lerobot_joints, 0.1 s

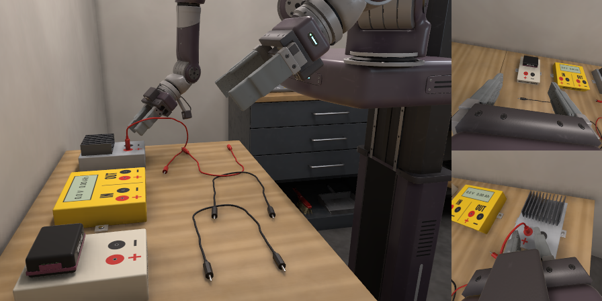R joints 30 42 43 91 -60 -49 4, 492 -268 951, 68 36 -64, 46 -89 0, 31. L joints 46 -12 46 137 128 48 7, 350 299 1137, 80 -1 -60, -3 -100 -2, 94. Torso joints 843. Base. Camera 467 794 1215, -20 -93 -30, -98 21 0
{"right_j1.pos": 29.7, "right_j2.pos": 42.2, "right_j3.pos": 43.1, "right_j4.pos": 91.0, "right_j5.pos": -59.8, "right_j6.pos": -48.6, "right_j7.pos": 4.2, "right_grip.pos": 33, "left_j1.pos": 46.2, "left_j2.pos": -12.2, "left_j3.pos": 46.4, "left_j4.pos": 137.5, "left_j5.pos": 127.7, "left_j6.pos": 48.0, "left_j7.pos": 7.1, "left_grip.pos": 100, "t1.pos": 843.2, "forward.pos": 0.0, "left.pos": 0.0, "turn_left.pos": 0.0}

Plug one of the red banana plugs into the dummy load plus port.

{"right_j1.pos": 31.5, "right_j2.pos": 35.0, "right_j3.pos": 44.2, "right_j4.pos": 97.3, "right_j5.pos": -58.1, "right_j6.pos": -48.2, "right_j7.pos": 3.4, "right_grip.pos": 33, "left_j1.pos": 46.1, "left_j2.pos": -12.1, "left_j3.pos": 46.4, "left_j4.pos": 137.4, "left_j5.pos": 127.7, "left_j6.pos": 47.9, "left_j7.pos": 7.2, "left_grip.pos": 100, "t1.pos": 843.2, "forward.pos": -0.1, "left.pos": 0.1, "turn_left.pos": 0.0}
